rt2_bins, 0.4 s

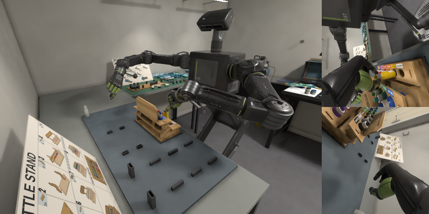R 589 -285 957, 55 -15 -82, 28 96 1, 13, tips 15 27 125, 15 66 125, 7 43 74, -10 40 66, -22 39 60. L 407 23 937, 41 -58 -71, 82 58 -1, 6, tips 15 -31 124, 16 -60 126, 6 -45 63, -10 -43 56, -22 -42 51. Base. Camera 850 588 1283, -53 -74 -42, -81 59 -1

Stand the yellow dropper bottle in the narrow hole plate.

0 166 94 122 128 129 69 221 128 128 128 128 128 128 128 128 128 128 128 128 128 128 128 128 128 128 128 128 128 255 128 128 128 128 128 128 128 128 128 128 128 128 128 128 128 128 128 128
